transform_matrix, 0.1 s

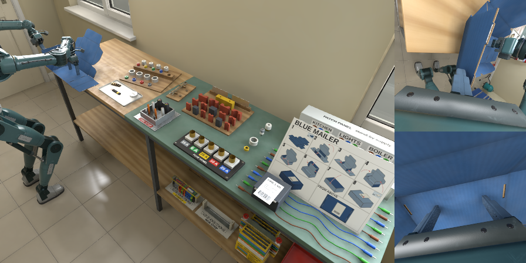R 511 -9 835, -8 0 -100, -1 -100 0, 99. L 441 200 924, 0 -64 -77, -2 -77 64, 0. Base. Camera -190 -1788 1810, 56 49 -67, 67 -75 1
right matrix: 0.997 -0.011 -0.078 0.511 -0.011 -1.000 0.001 -0.009 -0.078 0.000 -0.997 0.835; gripper: 0.099
left matrix: 1.000 -0.024 -0.003 0.441 -0.020 -0.769 -0.638 0.200 0.013 0.638 -0.770 0.924; gripper: 0.000
base: 0.000 0.000 0.000

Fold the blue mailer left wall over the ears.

right matrix: 0.996 -0.008 -0.091 0.509 -0.009 -1.000 -0.005 -0.011 -0.091 0.006 -0.996 0.822; gripper: 0.100
left matrix: 1.000 -0.020 -0.008 0.441 -0.020 -0.711 -0.703 0.158 0.009 0.703 -0.711 0.939
